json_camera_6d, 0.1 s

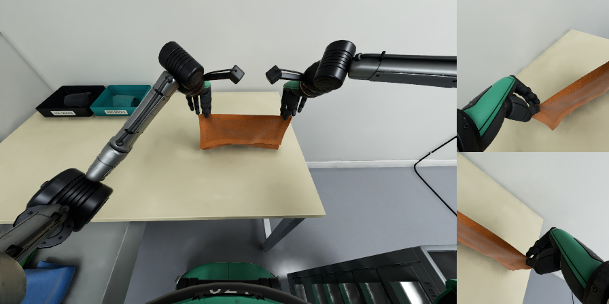R 178 -122 518, 0 60 80, 1 -80 60, 0, tips 14 35 125, 21 49 125, 1 50 126, -12 47 122, -27 49 109. L -70 -127 520, 0 59 81, 0 81 -59, 0, tips 16 -37 124, 22 -51 126, 7 -49 125, -12 -47 122, -28 -49 110. Base. Head 0 44. Camera 1297, 0 -63 -77
{"right": {"position": [0.178, -0.122, 0.518], "rotation": [-1.000, -0.010, 0.011, 0.015, -0.799, 0.601], "gripper": 0.000, "thumb": [0.014, 0.035, 0.125], "index": [0.021, 0.049, 0.125], "middle": [0.001, 0.050, 0.126], "ring": [-0.012, 0.047, 0.122], "little": [-0.027, 0.049, 0.109]}, "left": {"position": [-0.070, -0.127, 0.520], "rotation": [1.000, 0.005, 0.000, -0.004, 0.809, -0.587], "gripper": 0.000, "thumb": [0.016, -0.037, 0.124], "index": [0.022, -0.051, 0.126], "middle": [0.007, -0.049, 0.125], "ring": [-0.012, -0.047, 0.122], "little": [-0.028, -0.049, 0.110]}, "base": [0.000, 0.000, 0.000], "head": [0.002, 0.768]}

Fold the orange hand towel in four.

{"right": {"position": [0.162, -0.108, 0.498], "rotation": [-1.000, -0.010, 0.011, 0.015, -0.803, 0.595], "gripper": 0.000, "thumb": [0.021, 0.079, 0.100], "index": [0.018, 0.025, 0.113], "middle": [0.005, 0.038, 0.119], "ring": [-0.012, 0.047, 0.122], "little": [-0.027, 0.049, 0.109]}, "left": {"position": [-0.086, -0.112, 0.501], "rotation": [1.000, 0.005, 0.000, -0.004, 0.814, -0.581], "gripper": 0.000, "thumb": [0.021, -0.078, 0.101], "index": [0.019, -0.028, 0.114], "middle": [0.005, -0.037, 0.119], "ring": [-0.012, -0.048, 0.122], "little": [-0.028, -0.050, 0.110]}, "base": [0.000, 0.000, 0.000], "head": [0.000, 0.768]}
